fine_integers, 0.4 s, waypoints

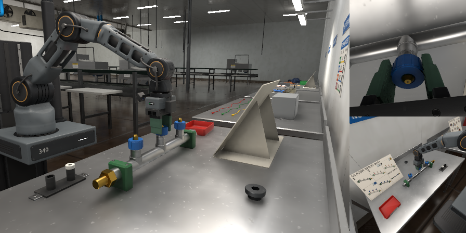R 587 110 980, 1 0 -100, 2 100 0, 39. Camera 1023 -526 1178, -51 84 -20, 85 52 2
58714,10950,97994,312,31323,34,3905

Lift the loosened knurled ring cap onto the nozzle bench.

58410,10972,101355,782,31284,16,129
